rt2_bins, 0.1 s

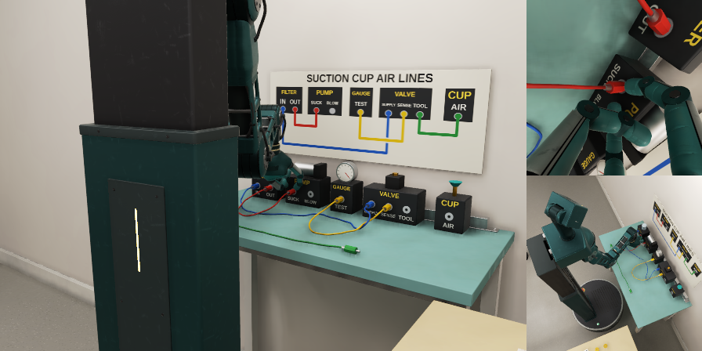R 545 116 56, 68 -6 -73, 73 -7 68, 32, tips 0 30 106, 20 11 152, -18 10 152. Base. Camera -672 -518 376, 84 50 -20, 51 -86 0

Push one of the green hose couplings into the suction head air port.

0 118 120 135 132 121 115 199 128 128 128 128 128 128 127 130 127 128 128 128
